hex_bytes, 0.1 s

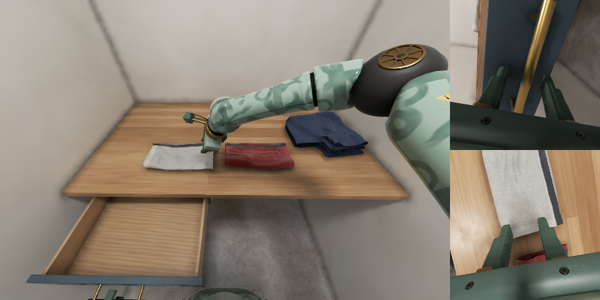R -78 390 404, -38 86 35, -1 -38 93, 36. L -316 607 -6, -1 25 97, 0 97 -25, 46. Base. Head 0 46. Camera 1325, 0 72 70, 100 0 0

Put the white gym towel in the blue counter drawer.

7FD80080C8008008008297F080975B800800800830800800800800800
